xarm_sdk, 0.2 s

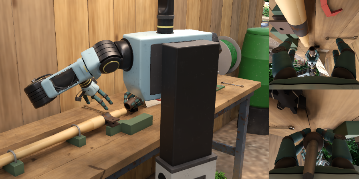R 501 -104 64, -25 68 -69, -94 -34 0, 12, tips 19 -15 128, 19 12 128, -19 25 130, -19 -27 130. L 440 109 134, 18 -53 -83, 95 33 0, 112, tips 19 64 131, 19 -64 131, -19 -64 131, -19 64 131. Base. Camera -994 736 681, 83 -48 -30, -50 -87 0
right.set_servo_cartesian([500.6, -103.5, 64.3, -179.7, 46.3, -69.8])
right.set_gripper_position(89)
right.move_thumb(18.9, -15.5, 127.8)
right.move_index(18.6, 12.5, 127.7)
right.move_middle(-18.6, 25.2, 130.0)
right.move_ring(-18.6, -27.0, 130.5)
left.set_servo_cartesian([440.4, 108.9, 133.8, -179.9, 34.4, 109.1])
left.set_gripper_position(849)
left.move_thumb(19.0, 64.0, 131.0)
left.move_index(18.6, -63.8, 130.9)
left.move_middle(-18.6, -64.0, 131.2)
left.move_ring(-18.6, 64.0, 131.4)
base.move(0.0, 0.0, 0.0)

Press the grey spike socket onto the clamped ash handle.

right.set_servo_cartesian([486.8, -99.7, 64.0, -179.6, 51.7, -70.3])
right.set_gripper_position(0)
right.move_thumb(18.6, -13.4, 126.9)
right.move_index(18.6, 5.4, 124.7)
right.move_middle(-18.6, 1.2, 121.0)
right.move_ring(-18.6, 0.0, 120.5)
left.set_servo_cartesian([440.4, 109.0, 133.9, -180.0, 34.3, 109.0])
left.set_gripper_position(850)
left.move_thumb(19.0, 64.3, 130.4)
left.move_index(18.6, -63.8, 130.8)
left.move_middle(-18.6, -64.1, 131.1)
left.move_ring(-18.6, 63.5, 131.3)
